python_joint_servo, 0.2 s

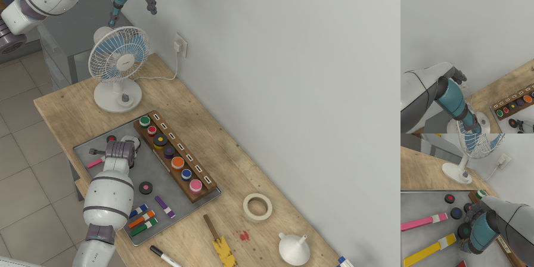R joints 51 33 -55 95 46 -61 10, 701 -47 30, -1 0 -100, 78 63 -1, 51, tips 21 22 153, 34 94 155, 9 94 154. L joints 91 15 -35 79 37 -110 32, 817 92 580, -1 0 -100, -100 0 1, 119, tips 21 14 152, 30 -130 154, 6 -130 154. Torso joints 561. Base. Camera 283 -814 1371, 44 43 -79, 79 -60 12
right.servo_j([0.898, 0.569, -0.963, 1.662, 0.809, -1.063, 0.177])
right.gripper.move(0.051)
right.move_thumb(0.021, 0.022, 0.153)
right.move_index(0.034, 0.094, 0.155)
right.move_middle(0.009, 0.094, 0.154)
left.servo_j([1.585, 0.267, -0.611, 1.376, 0.642, -1.916, 0.552])
left.gripper.move(0.119)
left.move_thumb(0.021, 0.014, 0.152)
left.move_index(0.030, -0.130, 0.154)
left.move_middle(0.006, -0.130, 0.154)
torso.move(0.561)
base.move(0.000, 0.000, 0.000)

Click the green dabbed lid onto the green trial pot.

right.servo_j([0.890, 0.566, -0.965, 1.654, 0.801, -1.050, 0.175])
right.move_index(0.033, 0.094, 0.155)
